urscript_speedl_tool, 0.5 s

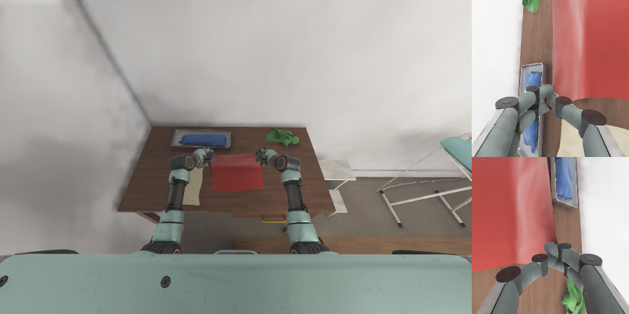R 136 673 479, -32 68 66, 0 -70 72, 0, tips 0 1 143, 12 0 145, -12 7 146. L -120 673 478, 33 68 65, 0 69 -72, 0, tips 0 3 145, 12 -4 147, -12 -5 147. Base. Head 0 55. Camera 1630, 1 82 57, 100 -2 0

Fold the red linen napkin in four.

speedl(in_tool([-0.001, 0.000, 0.001, 0.00, 0.00, 0.00]), a=5) # right
rq_move(255) # right
set_thumb([0.000, 0.000, 0.000]) # right
set_index([0.000, 0.000, 0.000]) # right
set_middle([0.000, 0.000, 0.000]) # right
speedl(in_tool([-0.001, 0.000, 0.001, 0.00, 0.00, 0.00]), a=5) # left
rq_move(254) # left
set_thumb([0.000, 0.000, 0.000]) # left
set_index([0.000, 0.000, 0.000]) # left
set_middle([0.000, 0.000, 0.000]) # left
set_base([0.000, 0.000, 0.000])
set_head([0.00, 0.00])
